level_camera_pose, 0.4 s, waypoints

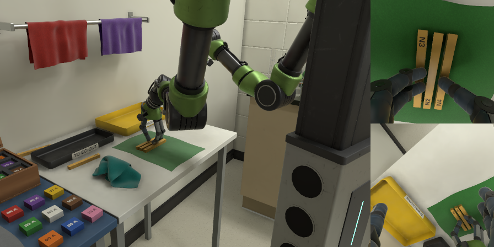R 26 347 1296, -15 98 10, 42 15 -90, 126, tips 0 -75 146, 12 74 147, -12 74 147. L -122 519 1137, 0 100 0, -84 0 55, 16, tips 0 17 145, 12 -17 147, -12 -16 146. Base. Camera 549, 1 37 93, 100 -2 0
R506587574485598510542515410126t500500500i500500500m500500500 L469630534500600500416500555016t500500500i500500500m500500500 B500500500

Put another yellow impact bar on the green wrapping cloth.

L468624533500600500417500555021t500502500i500498500m500497500
